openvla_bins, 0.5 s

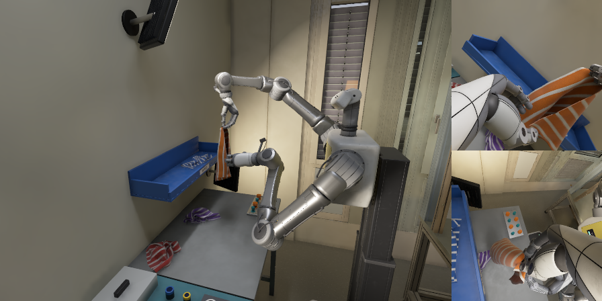R -13 -134 1332, -43 90 8, 83 36 43, 0, tips 19 54 132, 25 68 135, 7 58 137, -11 57 132. L 43 33 1312, -28 -2 96, 95 -16 27, 35, tips 14 -25 134, 25 -77 136, 7 -77 136, -11 -77 131. Base. Camera 831, -1 -96 -28

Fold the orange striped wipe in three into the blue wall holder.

127 128 127 128 128 128 0 128 128 128 128 128 128 128 128 128 128 128 128 127 128 128 128 128 128 87 128 128 128 128 128 128 128 128 128 128 128 128 128 128 128
